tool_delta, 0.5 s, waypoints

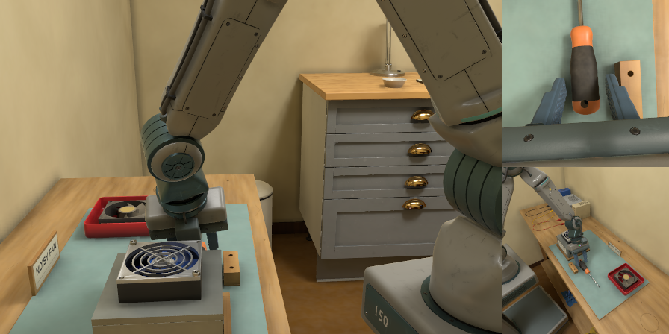R -87 362 689, 6 89 44, 99 -10 9, 43. Camera 408, 0 30 95, 100 0 0

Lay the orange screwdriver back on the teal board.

R527506392503483500540
